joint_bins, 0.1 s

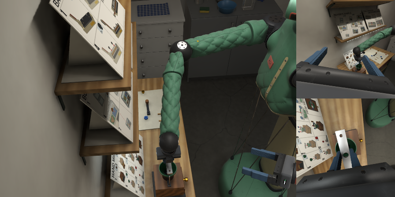R joints 91 -8 -106 71 94 -85 -10, 746 304 248, -1 -17 -99, -100 2 0, 26. L joints 1 54 54 123 104 -74 144, 528 610 683, 82 -55 -16, -57 -74 -35, 110. Torso joints 894. Base. Camera 862 1073 1495, -4 -70 -72, -99 10 -5

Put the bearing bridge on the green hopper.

126 128 127 127 127 129 128 0 128 128 128 128 128 128 128 255 128 128 128 128
